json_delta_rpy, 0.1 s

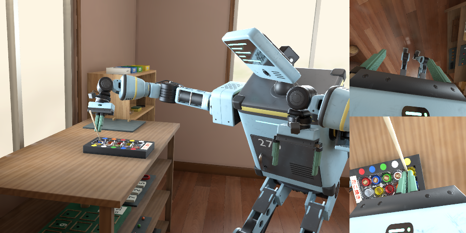R 445 -724 98, 36 23 -90, 52 -85 -1, 4. L 373 144 132, 1 1 -100, 0 -100 -1, 110. Base. Camera 1349 484 453, -75 -63 -19, -65 76 4

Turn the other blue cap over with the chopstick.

{"right": {"position": {"x": 0.2, "y": 2.5, "z": 4.2}, "rotation": {"roll": -1.3, "pitch": 1.7, "yaw": 0.0}, "grip": 0.00}}
